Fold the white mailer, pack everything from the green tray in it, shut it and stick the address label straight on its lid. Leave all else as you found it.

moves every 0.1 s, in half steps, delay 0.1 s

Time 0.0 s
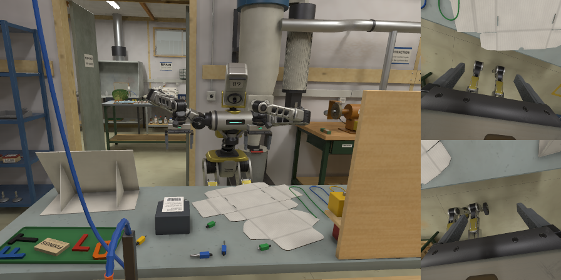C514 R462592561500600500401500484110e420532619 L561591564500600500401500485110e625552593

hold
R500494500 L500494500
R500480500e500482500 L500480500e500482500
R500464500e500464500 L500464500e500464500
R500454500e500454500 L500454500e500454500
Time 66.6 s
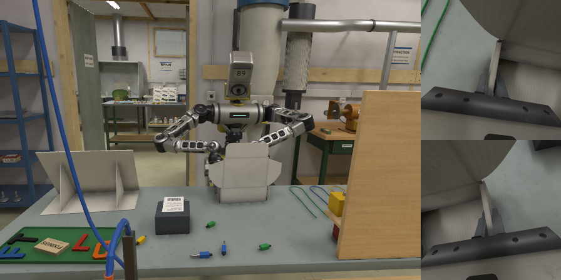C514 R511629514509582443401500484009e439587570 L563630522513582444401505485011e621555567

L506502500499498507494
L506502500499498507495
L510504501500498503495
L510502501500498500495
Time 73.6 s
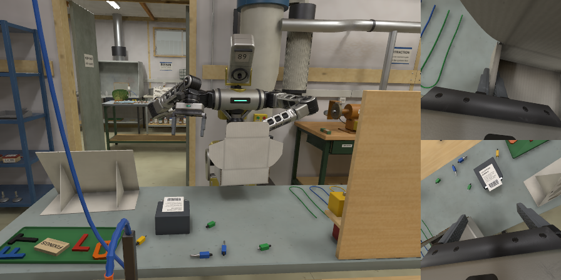C514 R477559502494594466402500519110e435541565 L563607522509582443401500484009e622533567

hold
hold
hold
B500500501
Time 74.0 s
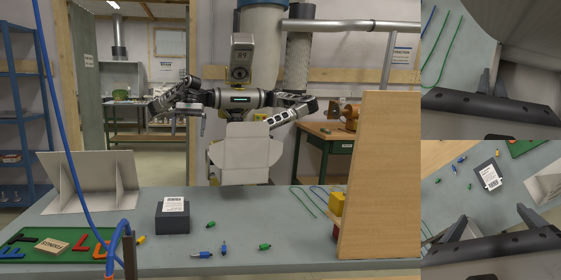C514 R477560502494594467402500519110e435541565 L563607522509582443401501484009e623533567

B500500505
B502500512
B503500521
B505500529
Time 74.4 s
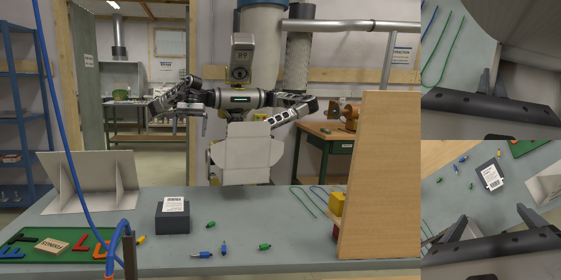C514 R480560500494594466401500517110e437541561 L566607522511582444402501482009e625533570

R503500500 B506500537
B507500544
L503500500 B508501551
B510501556
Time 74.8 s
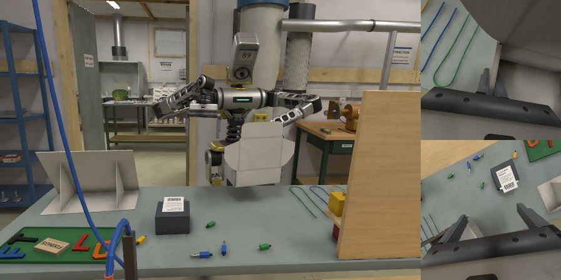C514 R498560491498594466400500505110e449541546 L580607524517582445405501470009e634533579

R503500500 B511501562
B511500568
B511500572
B512501576
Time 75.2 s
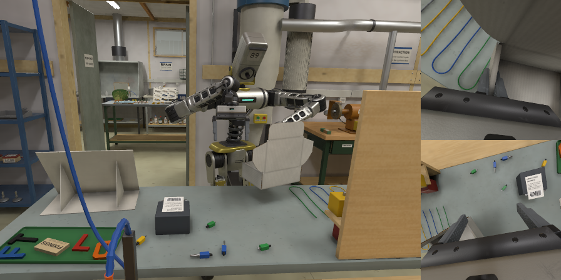C514 R529560482505594466401500486110e471541525 L604607529528582450412500452009e646533595

B513501579
R503500500 L502500501 B513501581
B513501582
B514501583
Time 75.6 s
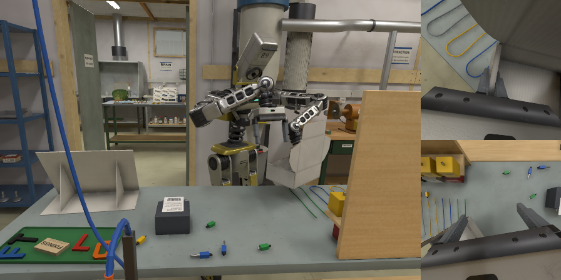C514 R569560479513594469407500463110e503541507 L630607543539582458426500433009e656533617

B514501583
B513501582
B513501581
R499498502 B513501578
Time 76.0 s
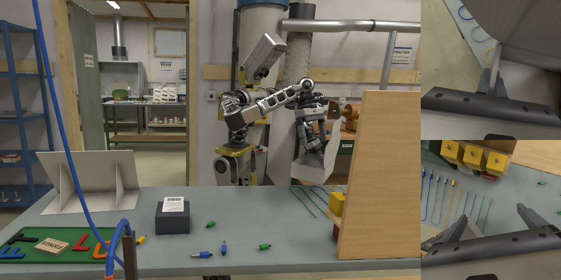C514 R605560484519594472418500443110e530541498 L650607560547582467442500418009e659533635

B512501575
B511501571
B511501566
B510500560
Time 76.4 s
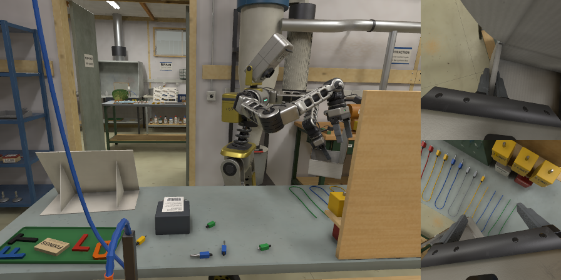C514 R640560498525594477433500426110e564541495 L667607583553582479462500407009e659533657

B509500555
R498500499 B508500549
L498498499 B507501542
R498500499 B506501534
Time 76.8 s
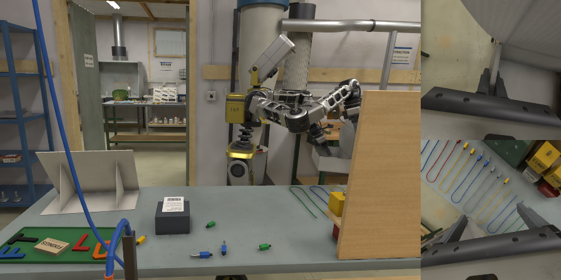C514 R663560514529594482446500416110e589541497 L676607602556582488478500402009e655533673

L500500497 B504500526
B503500519
B502500511
R498498499 L498498499 B499500504
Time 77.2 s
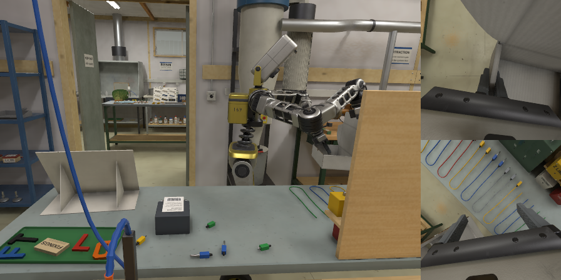C514 R674560523530594484454500411110e601541500 L679607611557582493487500401009e652533681

B494500502
L498498499 B487500504
R497498500 B480500507
B472499509
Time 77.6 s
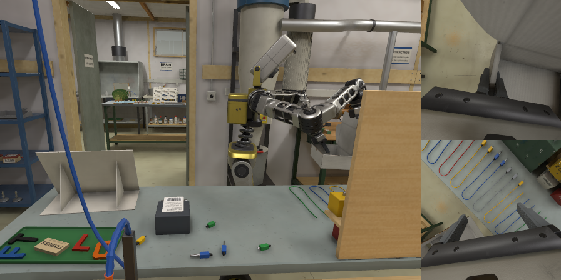C514 R673560524530594485455500411110e600541501 L677607613557582494488501401009e649533682

B465499512
B458499514
B452500517
B447500518
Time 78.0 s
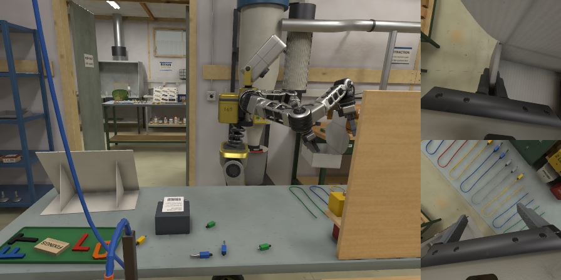C514 R659560530531594486458500409110e586541505 L660607619557582496492501400009e626533688

B442499520
R500500500 B438498521
B434498523
B432499524
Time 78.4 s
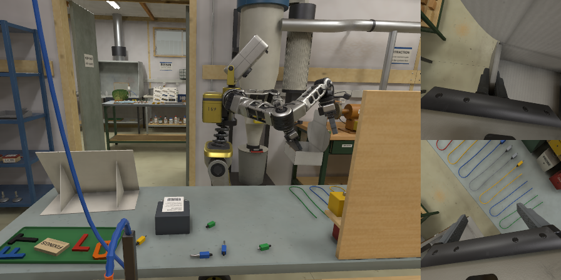C514 R639560539532594488464500407110e567541509 L634607628557582499498501400009e595533695

B430499524
B428498524
B428498525
B429498525
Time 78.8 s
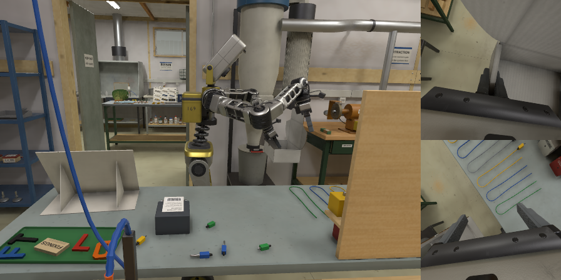C514 R618560547532594490470500405110e550541512 L607607635557582503505500400009e568533699

B430499524
B431499523
B434499522
B438498521
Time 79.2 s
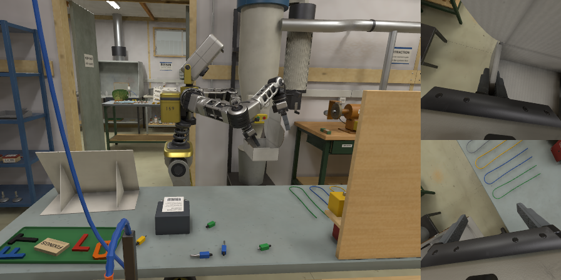C514 R589560555533594492478500402110e522541515 L571607642557582508513500401009e523533703

B443499520
B448499519
R500500500 B454499516
B459499514
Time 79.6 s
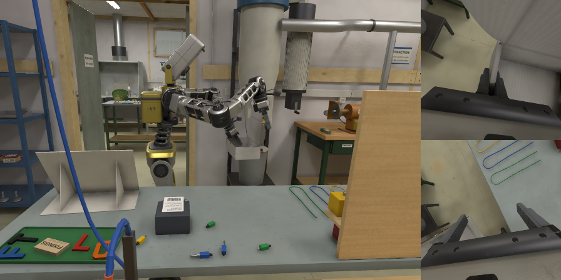C514 R569560560534594495484500401110e505541515 L546607645556582511519500402009e496533703

B466500512
B473500509
B480500507
B488500504
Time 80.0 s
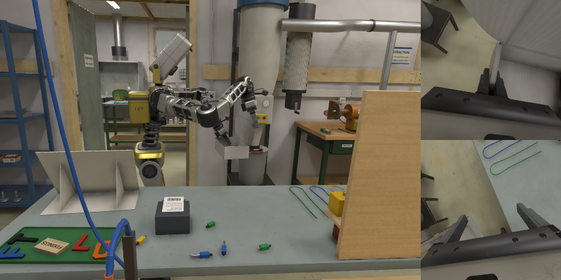C514 R558559561534594496487500401110e497541515 L532607646556582513522500402009e483533703

B495500501
B499500495
B499500485
B498500473
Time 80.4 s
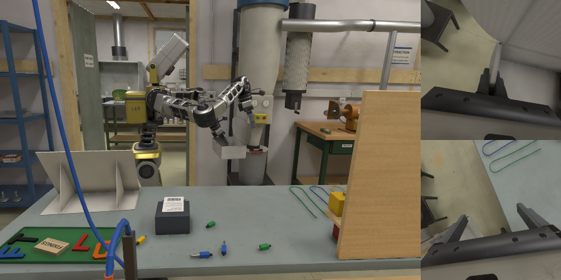C514 R555560561534594496487500401110e494541515 L529607646556582513522500402009e480533702

R498500496 L498498496 B497500462
R498500496 B496500453
B495500444
B495500437
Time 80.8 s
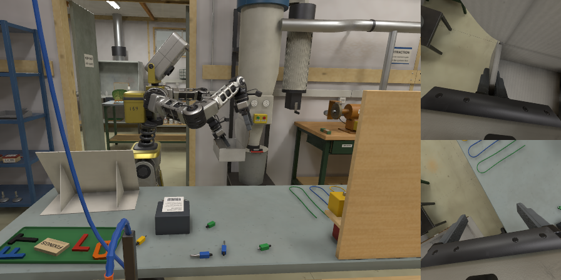C514 R546560542533594491474500403110e476541503 L531607630557582506509501400009e491533690

R498500499 B495501430
L501500498 B495501426
B494500423
B494500421
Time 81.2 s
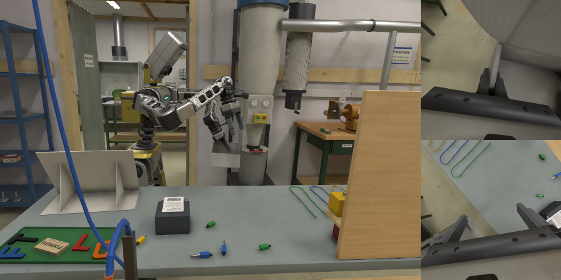C514 R525560516530594485454500411110e448541491 L530607604557582494488501401009e504533671

R498500499 B494500421
B494501423
B494501427
L500498500497502500500 B495501432
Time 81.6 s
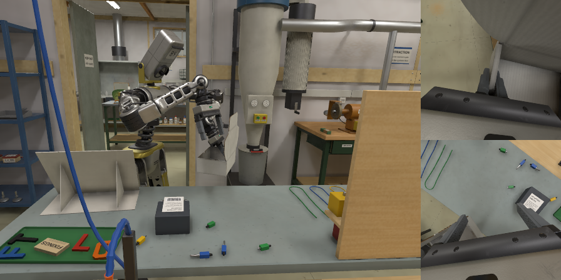C514 R500560494527594479437500422110e424541487 L523607580554582482468501405009e511533653

B496500438
B496500446
R502500501 L500500500 B497500455
L500500503 B497500464
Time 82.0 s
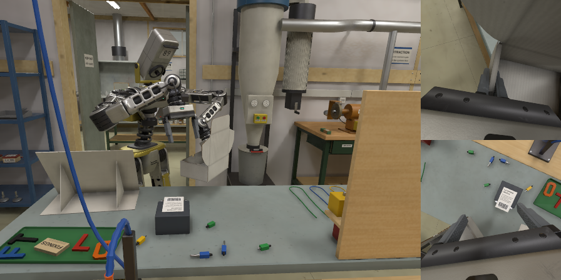C514 R474560479522594474423500436110e398541487 L513607559550582471450500414009e515533634

B498500475
R503500500 L502500501500498500500 B499500486
R504500501 L502500501
hold
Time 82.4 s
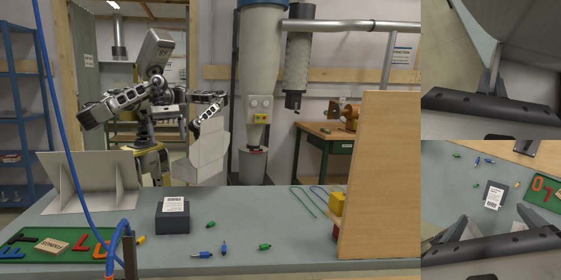C514 R462560475520594472418500442110e387541488 L507607551547582467443500418009e515533626

hold
hold
hold
R458514478506506502500 L489498485
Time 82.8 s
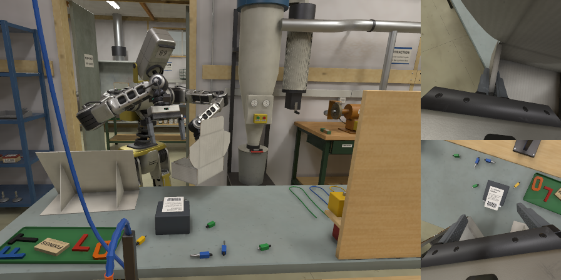C514 R463560475520594472418500442110e387541488 L507607551547582468443500417009e515533626

R418530454512510505500 L478494473500498500500
R399536443515512507500 L472492465
R401534447515514507500 L473494467500498500500
R404534450513514509500 L475494468499498502500
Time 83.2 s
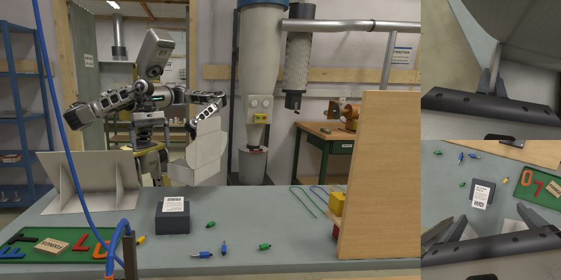C514 R446566465514597479414501448110e375541488 L503606546548582468444501417009e513534621

R402534448513512509500 L475494468497498500500e479500463
R402534446513512506500 L473494467498498499500
R402532446513514506500 L473492467500498500500
R403532447512514508500 L473494467499498502500
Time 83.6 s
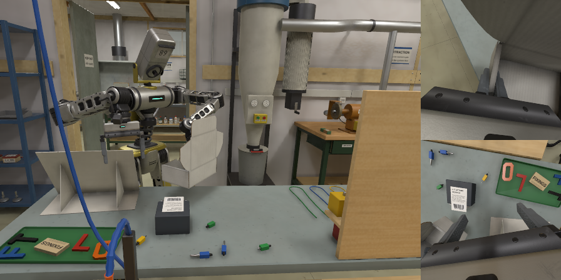C514 R422574453507599489409502458110e358538492 L497605538549582469446500416009e507535611

R405534448513512509500 L476494466499498502500
R404534450515512507500 L475494468500498500500
R410530452513512506500 L476494469500498500500
R442518469506508505500 L484496481
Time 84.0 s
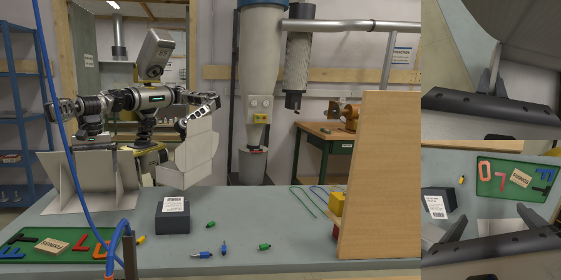C514 R404580443502600498406501466110e353537494 L492604532549582470447500415009e503536606

hold
R500500500
R502500501500500500500
hold
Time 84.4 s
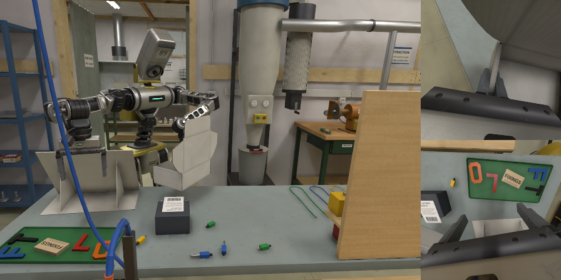C514 R399582440500600500405500468110e353537494 L491603530549582470448500415009e501536604

hold
hold
R503498500 L501498498
R503498500
hold
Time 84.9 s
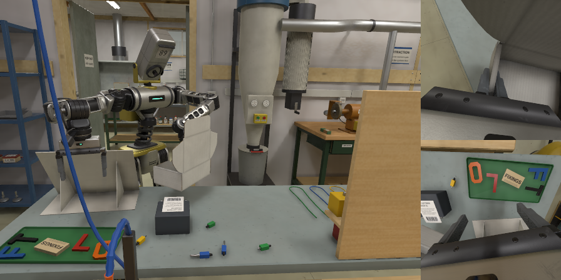C514 R400582440500600500405500468110e353537494 L491603530549582470448500415009e501536604

hold
hold
Re498490499
hold
R500498500e497484500 Le501500498
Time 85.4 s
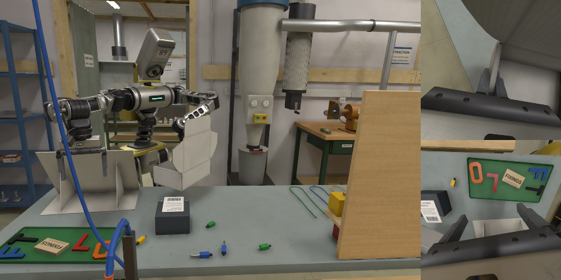C514 R400581440500600500405500468110e353535494 L491603530549582470448500415009e501536604

Re497486500
hold
Re500490500 Le501500498
hold
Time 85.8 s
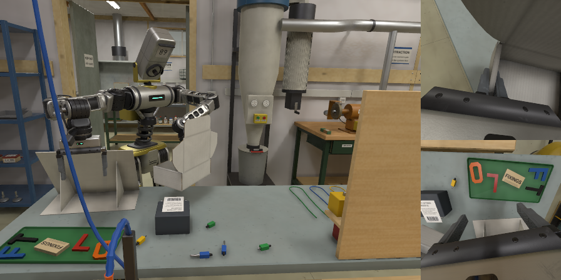C514 R400582440500600500405500468110e352533494 L491603530549582470448500415009e501536604

hold
hold
hold
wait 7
R482530487494480495460 L500496500
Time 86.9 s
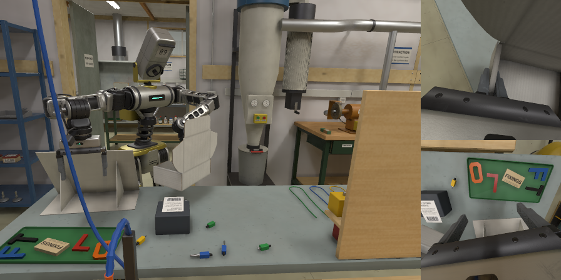C514 R400581440500600500405500468110e352533494 L491603530549582470448500415009e501536604

R462562473488458490500
R455576467483450489500
R456574468483450489500
R456572468485450487500
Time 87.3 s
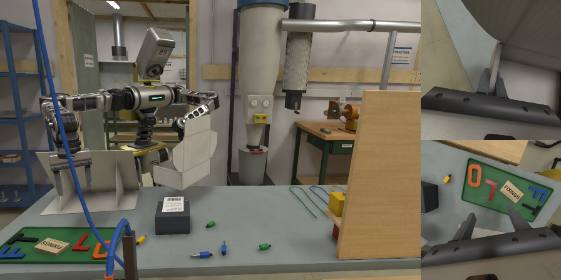C514 R391596434510599492421502438070e346532497 L491603530549582470448500415009e501535604

R456572468485450487500
R458574469485450487500
R458574469483450489500
R458574469483450489500
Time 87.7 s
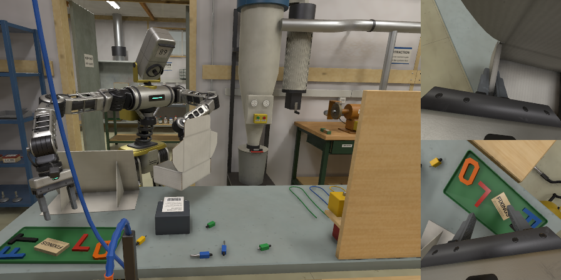C514 R383610428522597487445501416070e345533498 L491603530549582470448500415009e501535604

R460568474483454489500
R476540482488470492500
R492512494 L500500500
hold
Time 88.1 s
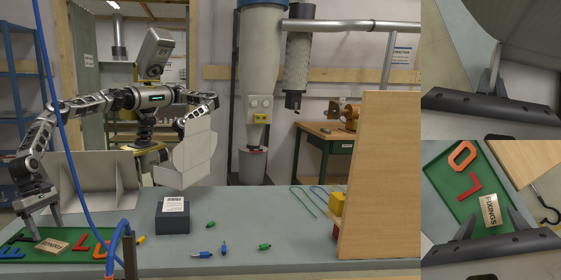C514 R376622423532594486469496405070e350539496 L491603530549582470448500415009e501535604

hold
hold
R500500500
R500502500 L500500500
R498502499
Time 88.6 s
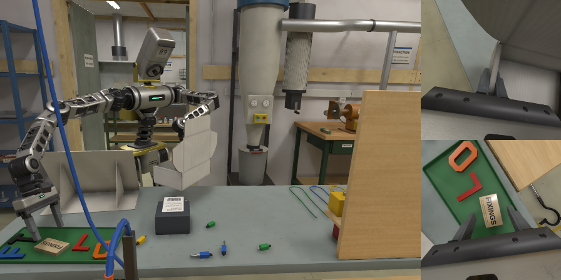C514 R377622423531594485469495405070e350539496 L491603530549582470448500415009e501535604

hold
hold
hold
R504532501500498500500
R507562501500496500500
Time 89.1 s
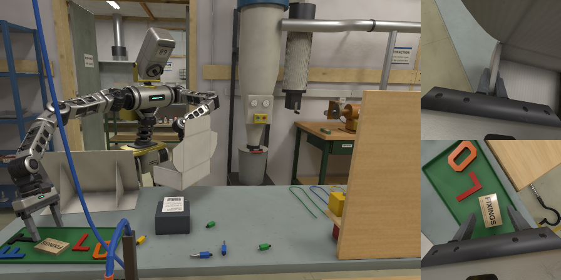C514 R376622423531594485469496405070e350539496 L491603530549582470448500415009e501536604

R507564501
R502544501
R499522502
R500508500
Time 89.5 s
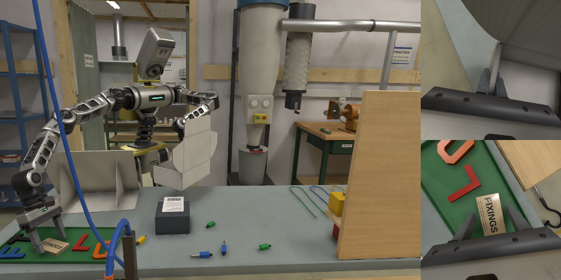C514 R378633423532594486471496404070e357547494 L491603530549582470448500415009e501536604

hold
R500500500502500501460
R500500500502500501460
R500500500500500500460
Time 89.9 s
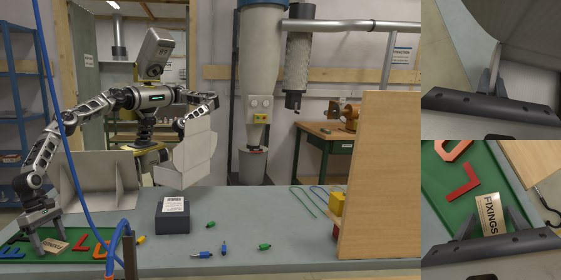C514 R377634423531594487471496404053e358548494 L491603530549582470448500415009e501536604

R500500500498500499490
R500500500500500500490
R500500500500500500490
hold
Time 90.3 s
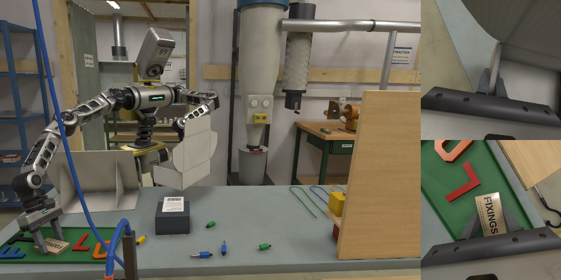C514 R377634423531594487471496404049e358548494 L491603530549582470448500415009e501536604

hold
hold
hold
R498454499
R500408500
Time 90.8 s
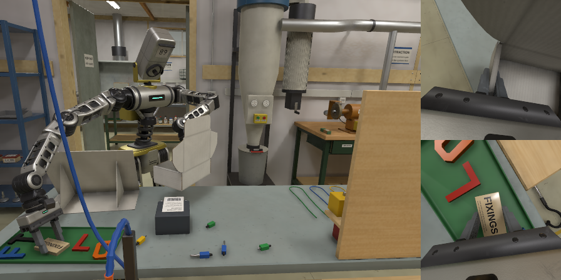C514 R378631423532594486471496404049e355546494 L491603530549582470448500415009e501536604

R502388501
R509392505
R524400515
R546410529501504498500
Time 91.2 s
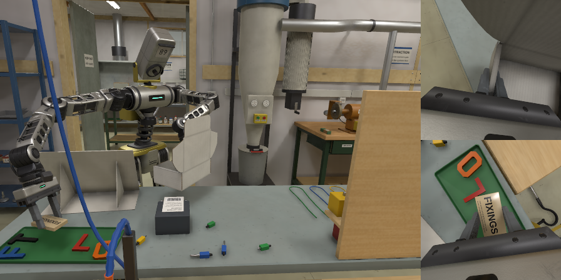C514 R379610424531594486471495404049e347535497 L491603530549582470448500415009e501536604

R573428547501506498500
R593448558500506500500
R603462564500506500500
R606466564501506498500
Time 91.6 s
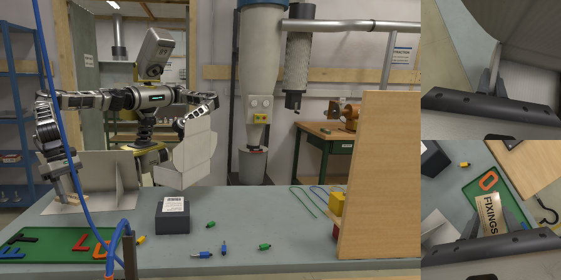C514 R398595436531594484467495406049e340528502 L491603530549582470448500415009e501536604

R606466567503508500500
R606468567503508500500
R606470567501508498500
R604472570500508500500
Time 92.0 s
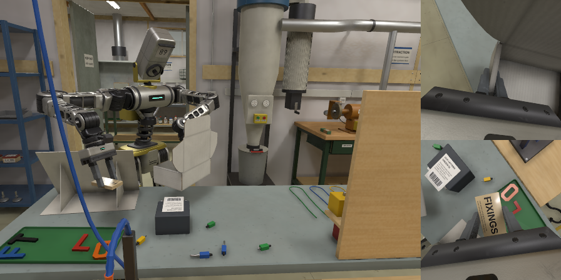C514 R418589449530594483462496408049e342530500 L491603530549582470448500415009e501536604

R600476577500508500500
R596480582501508498500e552516473
R592488586501508498500e560510472
R590492592500508500500e567514473
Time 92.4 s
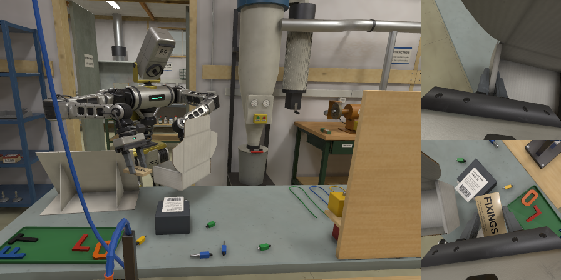C514 R442584468529594481456496410049e355534493 L491603530549582470448500415009e501535604

R583500597500508500500e575522477
R579502599501508498500
R577504597501508498500
R573506591502506501500
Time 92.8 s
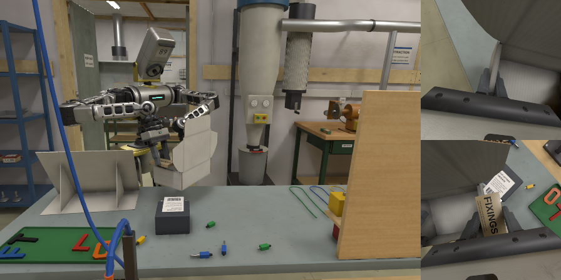C514 R457584487528594480451496413049e368538489 L491603530549582470448500415009e501535604

R551510564502504501500
R527516533
R510532513501502498500
R505550507
